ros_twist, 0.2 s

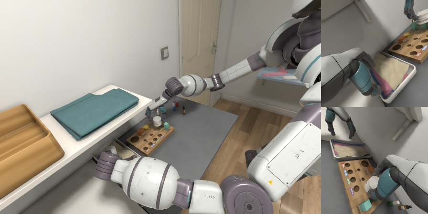R 757 42 139, 4 1 -100, 97 25 4, 48, tips 22 22 153, 30 89 155, 6 91 155. L 885 377 95, 15 -14 -98, -71 67 -20, 74, tips 21 -10 153, 30 -105 155, 5 -105 154. Base. Camera 474 752 755, 27 -78 -57, -96 -27 -9

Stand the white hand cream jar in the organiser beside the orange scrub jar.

right_twist: {linear: {x: 0.139, y: 0.129, z: -0.034}, angular: {x: 0.00, y: 0.00, z: 0.00}}
right_gripper: {position: 0.033}
right_thumb: {thumb_x: 0.000, thumb_y: 0.000, thumb_z: 0.000}
right_index: {index_x: 0.000, index_y: 0.000, index_z: 0.000}
right_middle: {middle_x: 0.000, middle_y: 0.000, middle_z: 0.000}
left_twist: {linear: {x: 0.000, y: 0.000, z: 0.000}, angular: {x: 0.00, y: 0.00, z: 0.00}}
left_gripper: {position: 0.075}
left_thumb: {thumb_x: 0.000, thumb_y: 0.000, thumb_z: 0.000}
left_index: {index_x: 0.000, index_y: 0.000, index_z: 0.000}
left_middle: {middle_x: 0.000, middle_y: 0.000, middle_z: 0.000}
cmd_vel: {linear: {x: 0.000, y: 0.000}, angular: {z: 0.00}}
